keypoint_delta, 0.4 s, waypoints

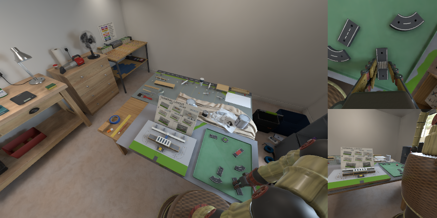R 545 1012 167, 0 100 0, 100 0 -1, 35. Base. Camera 1049, 0 73 68, 100 0 0

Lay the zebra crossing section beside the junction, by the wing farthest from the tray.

R486443507509499498490499501 B500500500
